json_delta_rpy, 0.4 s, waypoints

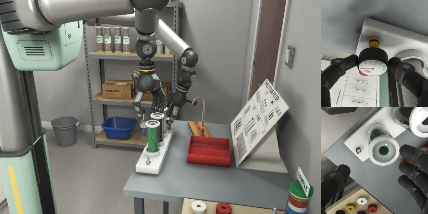R 402 -51 1074, 4 3 -100, 74 67 5, 65, tips 0 -42 145, 23 40 147, 0 40 146, -23 40 147. L 498 196 935, -34 0 -94, 1 -100 -1, 37, tips 0 27 145, 23 -78 145, 0 -28 147, -23 -80 144. Base. Camera 414 -976 1429, 3 94 -34, 100 -3 0

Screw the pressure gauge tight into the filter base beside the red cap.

{"right": {"position": {"x": 0.0, "y": 0.8, "z": 0.0}, "thumb": {"thumb_x": 0.0, "thumb_y": 0.1, "thumb_z": 0.1}, "index": {"index_x": 0.0, "index_y": 0.6, "index_z": 0.3}, "middle": {"middle_x": 0.0, "middle_y": -0.3, "middle_z": 0.0}, "ring": {"ring_x": 0.0, "ring_y": -0.2, "ring_z": 0.0}}, "left": {"position": {"x": -2.3, "y": 2.1, "z": -1.4}, "rotation": {"roll": -0.2, "pitch": 0.2, "yaw": 46.4}, "grip": 0.34, "thumb": {"thumb_x": 0.0, "thumb_y": 4.2, "thumb_z": 0.0}, "index": {"index_x": 0.0, "index_y": 0.2, "index_z": 0.1}, "middle": {"middle_x": 0.0, "middle_y": -1.5, "middle_z": -0.4}, "ring": {"ring_x": 0.0, "ring_y": -0.6, "ring_z": -0.5}}, "base": {"forward": 0.1, "left": 0.2, "turn_left": 0.0}}
